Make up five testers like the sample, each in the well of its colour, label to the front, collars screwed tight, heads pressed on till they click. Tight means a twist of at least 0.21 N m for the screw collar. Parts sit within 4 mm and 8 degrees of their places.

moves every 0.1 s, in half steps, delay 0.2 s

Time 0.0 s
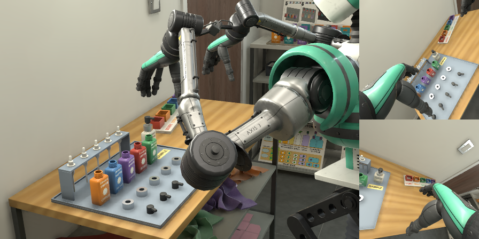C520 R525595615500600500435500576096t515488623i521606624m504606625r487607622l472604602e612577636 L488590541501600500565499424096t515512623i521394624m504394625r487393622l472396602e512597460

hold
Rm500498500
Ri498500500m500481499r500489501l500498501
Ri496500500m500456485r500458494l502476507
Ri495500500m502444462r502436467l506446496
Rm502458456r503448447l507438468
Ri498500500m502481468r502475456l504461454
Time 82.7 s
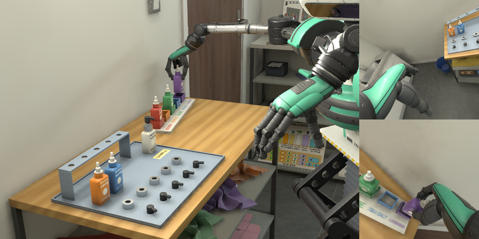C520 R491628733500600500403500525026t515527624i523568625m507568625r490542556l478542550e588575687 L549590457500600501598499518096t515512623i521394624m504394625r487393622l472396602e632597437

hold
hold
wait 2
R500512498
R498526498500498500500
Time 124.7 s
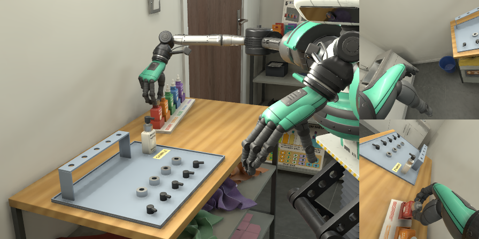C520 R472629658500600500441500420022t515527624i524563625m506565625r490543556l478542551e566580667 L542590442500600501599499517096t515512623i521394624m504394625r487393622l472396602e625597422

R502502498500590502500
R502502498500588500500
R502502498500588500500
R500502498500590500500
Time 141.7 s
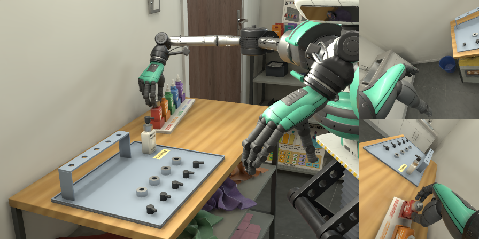C520 R472630659500600500457500410033t515523624i524570625m507571625r490540566l479539559e560580664 L542590442500600501599499517096t515512623i521394624m504394625r487393622l472396602e625597422

Ri500495500m500496500
Rt500499500i499500500m500496500
R500500500500504500500t500501500i499498500m499500500
R500500502500526500500t500507498i499496499m500498499
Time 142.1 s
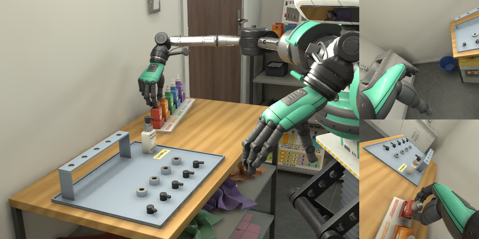C520 R472630659500600500457500410025t515526625i524566626m507566625r490540566l479539559e560580664 L542590442500600501599499517096t515512623i521394624m504394625r487393622l472396602e625597422

R500500502500554500500t501513497i499493498m500497498r500500497l500500498
R502500502500578502500t501514497m500495498
R504500501502592502500t502514497i499493498m500494498r500500497l501500497
R502498500500596502500r500500497l501501497
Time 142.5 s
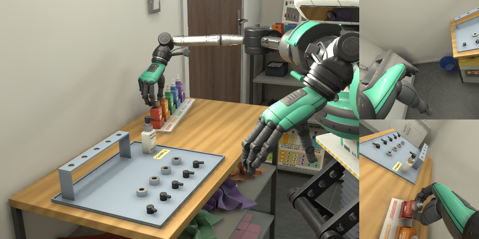C520 R472630659501600500440500420023t514527624i524565626m506566625r490540565l479539559e565579667 L542590442500600501599499517096t515512623i521394624m504394625r487393622l472396602e625597422

R500500498500590502500
R500500498500586500500m499493498r500500497l500500498
R500500498500588500500t503513497r500500497l500500498
R500500500500590500500
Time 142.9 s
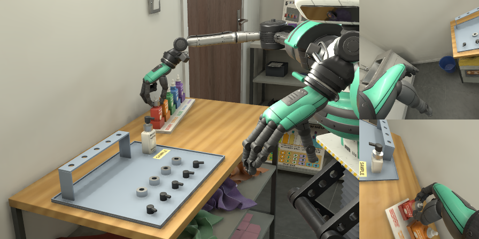C520 R472631659500600500403500474022t514528624i524565625m507566625r490540561l479540555e579576672 L542590442500600501598499517096t515512623i521394624m504394625r487393622l472396602e625597422

R502500500500598500500r500501497l500501498
R500500500502606500500
R500500500502612500500
R500500500502614500500r499501499l500501499e416514468
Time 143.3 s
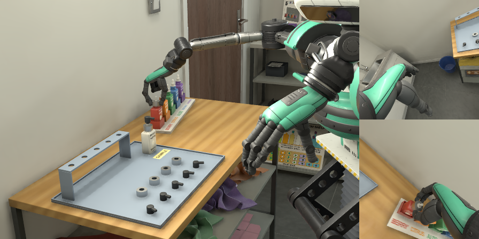C520 R473631659500600499408501539022t515528624i524565625m506566625r490540558l479540553e578576671 L542590442500600501598499517096t515512623i521394624m504394625r487393622l472396602e625597422

R500500500500614498500
R500498500500614498500
R500500498501614496500i499492498r500502499
R500500498501612496500
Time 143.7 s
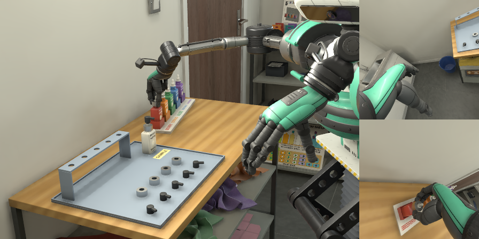C520 R472630659498600499465500594022t515527624i524565625m506565625r490542557l478541552e563579665 L542590442500600501598500517096t515512623i521394624m504394625r487393622l472396602e625597422

R503500496501580496500e437504448
R505500497500536498500
hold
hold
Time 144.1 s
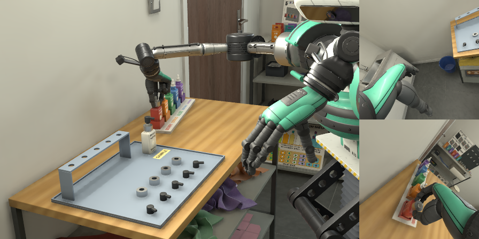C520 R472631659499600500538500593022t515527624i524565625m506565625r490543556l478541551e546582654 L542590442500600501599499517096t515512623i521394624m504394625r487393622l472396602e625597422

R500498500500500498500
Rt503512497i499494498m500495498
Rt501506499i499497499m500498499
R502500500500498500500t500499500i500501500m500501500
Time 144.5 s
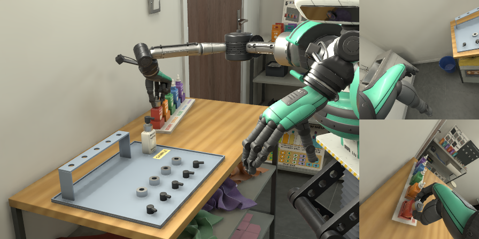C520 R473631659500600500541500591022t515527624i524564625m506565625r490543556l478541551e545582653 L542590442500600501598500517096t515512623i521394624m504394625r487393622l472396602e625597422

R502500500500482500500
R502500500500460500500t500498500i500502500m500502500
R500498500500432500500t500498500i500502500m500502500
R500498500500406500500t500496500i500504500m500504500
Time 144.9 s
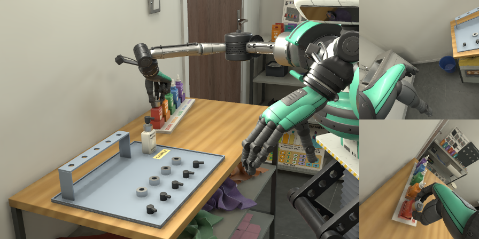C520 R472631659500600500536500593025t515526625i524566626m506567625r490543556l478541551e546582654 L542590442500600501599499517096t515512623i521394624m504394625r487393622l472396602e625597422

R500498500500392500500t500495500i500506500m500505500r500498504l500499502
R502500500498388500500r500499503l501498506
R502500500498388500500t500498500r500498507
R502498500498388500500r500500504l500499502
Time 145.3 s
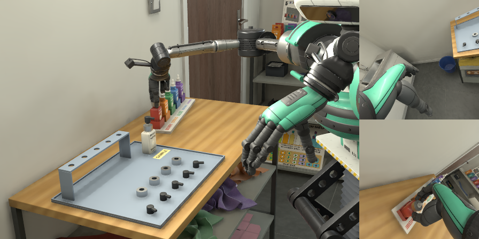C520 R472631659500600501475499597033t515522625i524570626m506570625r490543556l478541552e559580664 L542590442500600501599499517096t515512623i521394624m504394625r487393622l472396602e625597422

R500498500498392502500r500500504l500500502
R500498500498400502500r500500502l500500502
R500498502498406502500r500500502
R499498504498410502500
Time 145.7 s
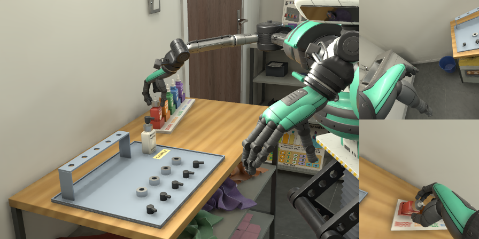C520 R473631659501600500412501548038t515520624i524573626m506573625r490541563l478539557e576577671 L542590442500600501599499517096t515512623i521394624m504394625r487393622l472396602e625597422

R497498504498412502500r500499501l501500501
R497498504498412502500r500499501
R498498502498412502500
R498498502498408500500r500500501
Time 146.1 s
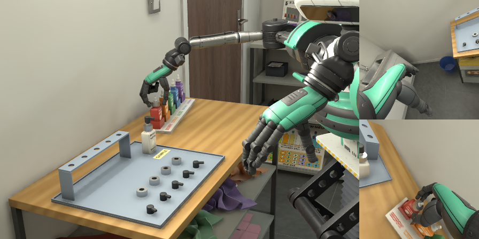C520 R473631659501600501402501482038t515520624i524573626m506573625r490541565l478539559e579576672 L542590442500600501599499517096t515512623i521394624m504394625r487393622l472396602e625597422

R498500500498398500500r500500501e418516469
R498498498498404500500
R498496498498442500500
hold
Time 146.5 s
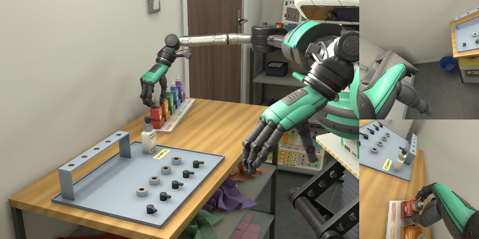C520 R472631659500600500435500424038t515520624i524573626m506573625r490540566l479539559e568579668 L542590442500600501598500517096t515512623i521394624m504394625r487393622l472396602e625597422

hold
R502498502t500502500i500498500m500499500
Rt500506500i500494500m500495500
hold
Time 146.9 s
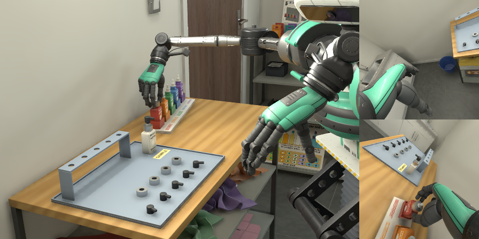C520 R472631659500600499457499410038t515520624i524573626m506573625r490540566l479539559e560580664 L542590442500600501599499517096t515512623i521394624m504394625r487393622l472396602e625597422

Rt500505500i500494500m500495500
Rt500505500i500494500m500495500
Rt500505500i500494500m500495500
Rt500501500i499498500m500499500
